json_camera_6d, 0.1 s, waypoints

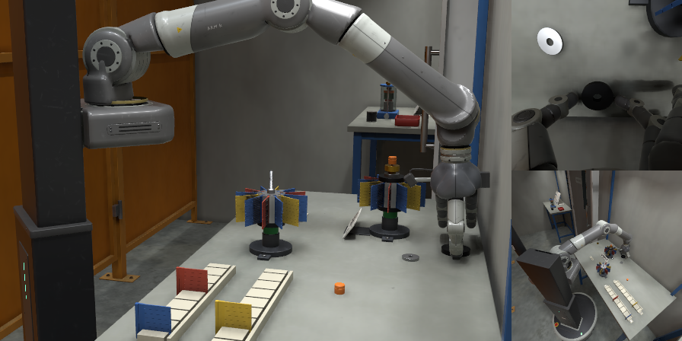R 414 152 1369, 6 98 18, 29 -19 94, 63, tips 0 -44 170, 30 124 157, 0 42 172, -30 125 157. Base. Camera 1296, 0 -98 -20
{"arm": {"position": [0.414, 0.152, 1.369], "rotation": [-0.954, 0.005, 0.300, 0.294, -0.186, 0.938], "gripper": 0.063, "thumb": [0.000, -0.044, 0.170], "index": [0.030, 0.124, 0.157], "middle": [0.000, 0.042, 0.172], "ring": [-0.030, 0.125, 0.157]}, "base": [0.000, 0.000, 0.000]}

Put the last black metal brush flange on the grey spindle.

{"arm": {"position": [0.414, 0.159, 1.371], "rotation": [-0.955, 0.006, 0.296, 0.290, -0.188, 0.939], "gripper": 0.050, "thumb": [0.000, -0.039, 0.162], "index": [0.030, 0.124, 0.156], "middle": [0.000, 0.034, 0.160], "ring": [-0.030, 0.125, 0.157]}, "base": [0.000, 0.000, 0.000]}
